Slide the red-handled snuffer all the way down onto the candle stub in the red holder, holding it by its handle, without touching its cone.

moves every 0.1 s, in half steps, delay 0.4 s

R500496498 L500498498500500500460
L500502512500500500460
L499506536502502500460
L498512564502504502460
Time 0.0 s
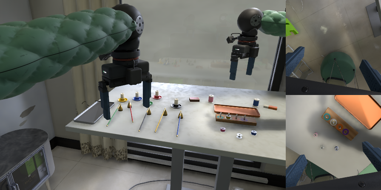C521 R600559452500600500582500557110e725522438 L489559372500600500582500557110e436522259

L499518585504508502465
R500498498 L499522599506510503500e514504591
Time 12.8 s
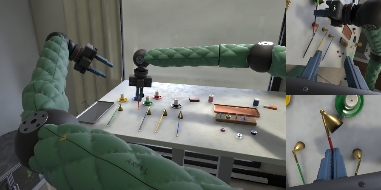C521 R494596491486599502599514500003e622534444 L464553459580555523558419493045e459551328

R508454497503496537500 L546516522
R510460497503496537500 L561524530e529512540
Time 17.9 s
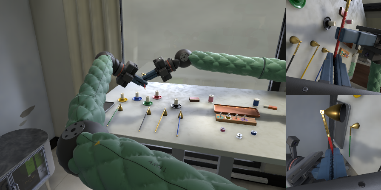C521 R499572489411546500545588517003e670556453 L503575478580556523558419492004e469564340

R500496498500500500531
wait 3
R499496496
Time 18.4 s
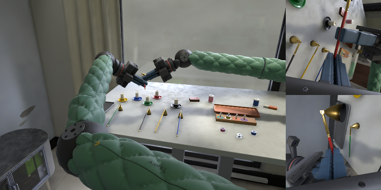C521 R499572489411546500545588517003e670556453 L503575478580556523558419492004e469564340

hold
R511490495
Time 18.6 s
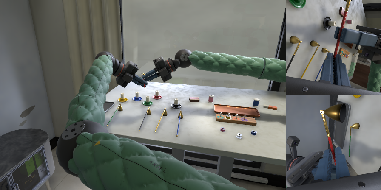C521 R500572489411546500545588517031e670556453 L503575478580556522558419492004e469564340

R533480496
R559472498501500492500
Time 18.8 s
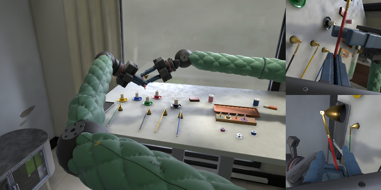C521 R499572489411546500545588517034e670556453 L503575478580556522558419492004e469564340

R581468498503498480500e540470499
R591468498504494472500e538458499 L506498503501500504500
R593474498504494466500e531456498 L514504516502498512500
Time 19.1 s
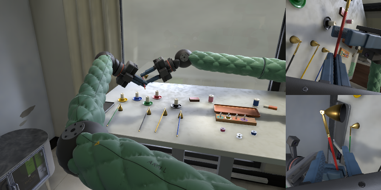C521 R501571489411546500545588517034e673556453 L503575478580556522558419492004e469564340

R593482500503494462500e523454497 L524512529503496521500
R587484499503494460500 L528514536504494529500
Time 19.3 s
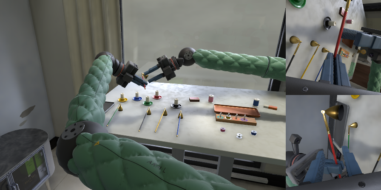C521 R508568489413549500548586517034e679552453 L503575478580556522558419492004e469564340

R589486501503494460500 L528520536506492533500
R587484499503494460500 L528516534508490535500e526468530
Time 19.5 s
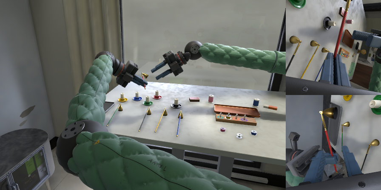C521 R518565489418558499557580520034e685547452 L504575478579557523560420492004e470563341

R593486500503494460500 L526520532506490535500
R595484500503494460500 L524520529506490535500
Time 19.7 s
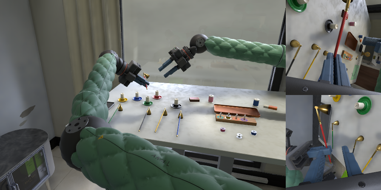C521 R527564489427568498566572522034e688541452 L507577482573563525567426492004e472560343

R596488502503494460500 L522522529506490535500
R602488503503492458500e509466493 L522524529506490535500
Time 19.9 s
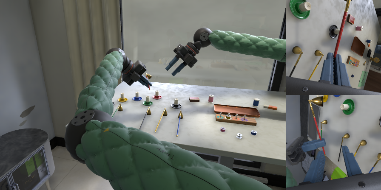C521 R536563490437577498575562524034e691537451 L510579486565571528575434493004e474557345

R609488502503492460500 L520524529506488533500
R617486503503494460500 L519526527506488533500
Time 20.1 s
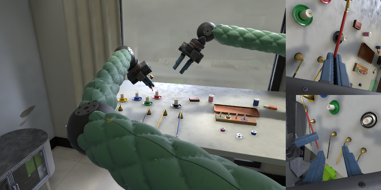C521 R546561490448585498582551526034e694533450 L513582490554578531583444495004e475553347

R619486503503496462500 L521526527506488535500e544474536
R617486503504496466500e534484488 L521530527506488535500
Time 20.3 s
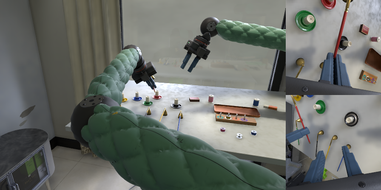C521 R556560491460592498588539528034e697529449 L515585493543583535589455497004e477550349

R602490503503496474500e532492490 L519534525504486533500
R589490501501496480500e527496491 L519540525504486531500
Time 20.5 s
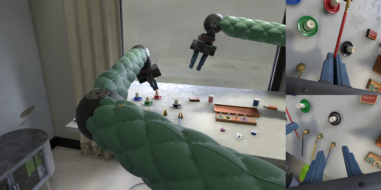C521 R568560491473596498591526531034e701527447 L517588497531587538594466500004e480548351

R570494503500498484500 L515542522505490527500
R552494501502498488500 L512542516502494516500
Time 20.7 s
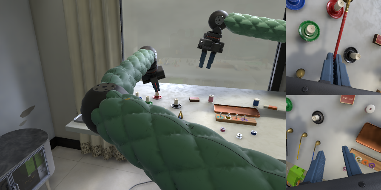C521 R580558492485599499593514533034e706525446 L520591500518590540598478503004e483543353

R533494498 L507536507501496506500
L504530502
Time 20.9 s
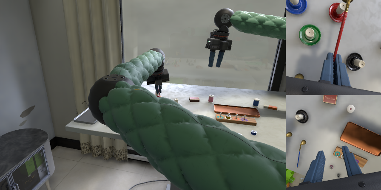C521 R591557492493600500594506534034e711524444 L522595503506591542599490508004e487541357

L502516498
L501506496
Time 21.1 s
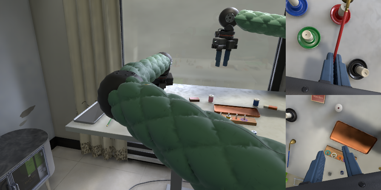C521 R597557493498600500594502535034e714524443 L523600505497590543599498511004e490542359

hold
hold
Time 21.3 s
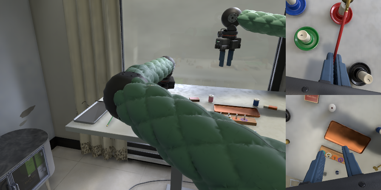C521 R600557493500600500594500535034e715524443 L524604506495590543599500512004e491544360

R500498498 L502496498
hold
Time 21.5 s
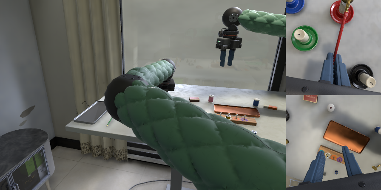C521 R600557493500600500594500535034e715524443 L524606506495590544599500512004e491545360

hold
hold
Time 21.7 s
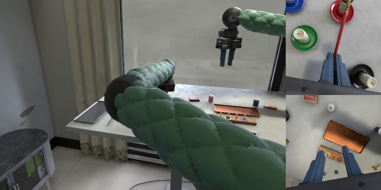C521 R601557493500600500594500535034e715524442 L524606506495590544599500512004e491545360

hold
L499500496
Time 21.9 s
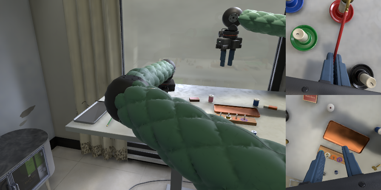C521 R601557493500600500594500535034e715524443 L524606506495590543599500512004e492545360

L499506496
L501508496
L501508496
L501508496
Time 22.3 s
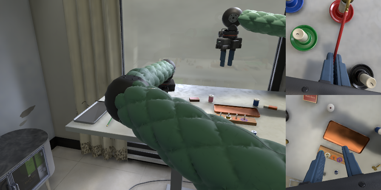C521 R601557493500600500594500535034e715524443 L524606506495590544599500512004e492545360

L499508496
L500506498
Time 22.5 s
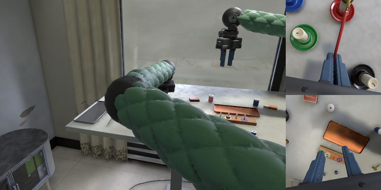C521 R601557493500600500594500535034e715524443 L524608506495590543599500512004e491546360

L500506498
L500506498
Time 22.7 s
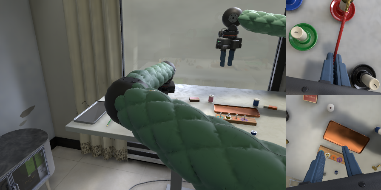C521 R601557493500600500594500535034e715524443 L524609506495590543599500512004e491546360

L498504498
hold
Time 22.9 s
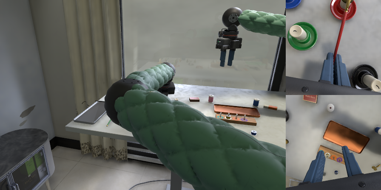C521 R601557493500600500594500535034e715524443 L524610506495590543599500512004e491547360

L501498496
L501498496
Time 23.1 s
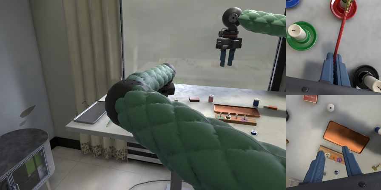C521 R601557493500600500594500535034e715524443 L524611506495590543599500512004e492548360

hold
L499498496500500500537
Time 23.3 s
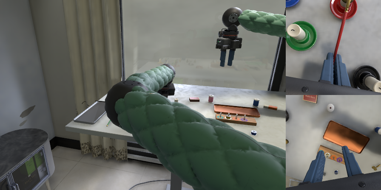C521 R601557493500600500594500535034e715524443 L524612506495590544599500512004e491548360

hold
hold
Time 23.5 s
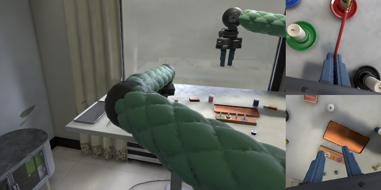C521 R601557493500600500594500535034e715524443 L524612506495590544599500512004e491548360

L500496498
hold
hold
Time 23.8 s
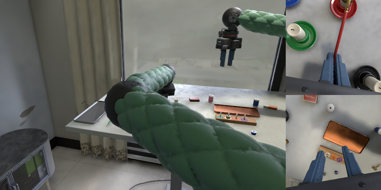C521 R601557493500600500594500535034e715524443 L524612506495590544599500512007e491548360

L501494496
L501482492
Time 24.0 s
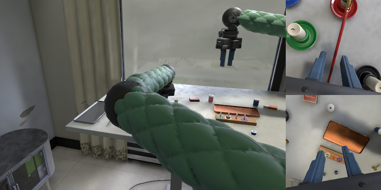C521 R601557493500600500594500535034e715524443 L524612506495590544599500512041e491548360

L502466488e509492507
L501446480e500480500
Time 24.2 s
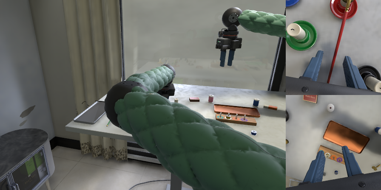C521 R601557493500600500594500535034e715524443 L524612506495590544599500512041e491548360

L502436470e493474495
L503430460
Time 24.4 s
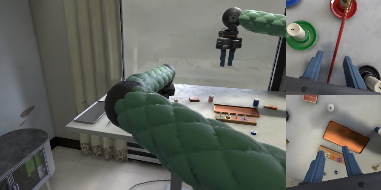C521 R601557493500600500594500535034e715524443 L524610505495590544599500512041e491548360

R498496498 L506426454
L506432450
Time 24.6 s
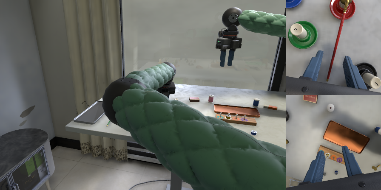C521 R601557493500600500594500535034e715524443 L524606504495590544599500512041e489544358

L508440453
L505450458498500500500e491478491
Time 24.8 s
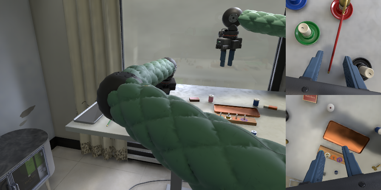C521 R601557493500600500594500535034e715524442 L525599501495590544599500512041e486540356

L505458464
L501474478
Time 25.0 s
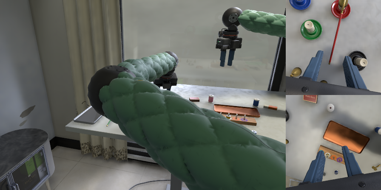C521 R601557493500600500594500535034e715524443 L525592496495589544599500512041e482536352

L501490490
hold
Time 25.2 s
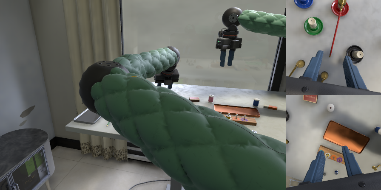C521 R601557493500600500594500535034e715524443 L526587491495590544599500512041e480532350

hold
hold
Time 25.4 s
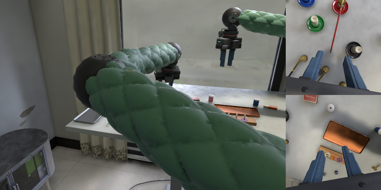C521 R601557493500600500594500535034e715524443 L526584489495590544599500512041e479530348

hold
hold
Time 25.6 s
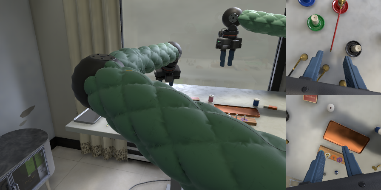C521 R600557493500600500594500535034e715524443 L526584489495590543599500512041e479530348

hold
hold
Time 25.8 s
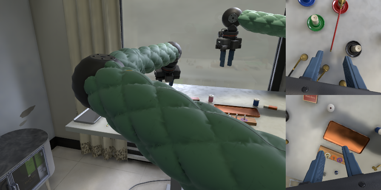C521 R600557493500600500594500535034e715524443 L526585489495590543599500512041e479530348

hold
hold
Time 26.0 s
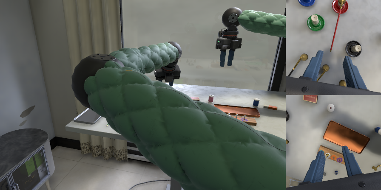C521 R600557493500600500594500535034e715524443 L526584489495590543599500512041e479530348

hold
hold
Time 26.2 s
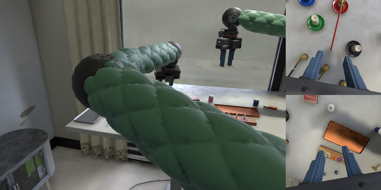C521 R600557493500600500594500535034e715524443 L526584489495590543599500512041e479530348

hold
hold
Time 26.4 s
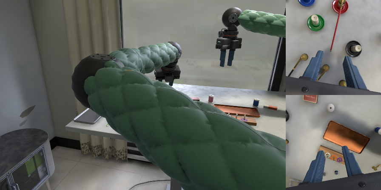C521 R600557493500600500594500535034e715524443 L526584489495590543599500512041e479530348

done
